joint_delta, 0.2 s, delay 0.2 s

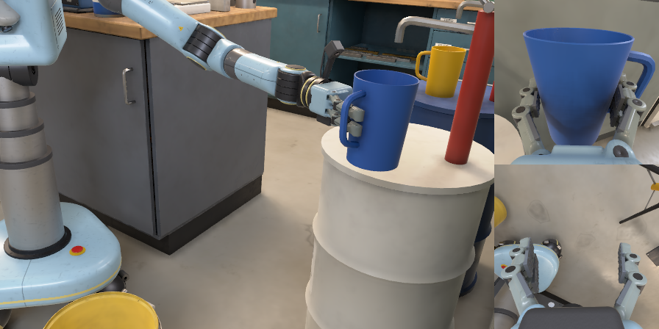R joints 28 29 97 31 -115 4, 485 -406 677, 0 0 -100, 0 -100 0, 104. L joints 26 55 61 -34 -2 -94, 632 771 862, 90 43 -2, 43 -90 0, 92. Torso joints 267. Camera 1313 406 1106, -89 18 -42, 18 98 3

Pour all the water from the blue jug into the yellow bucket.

L469530462348370698491
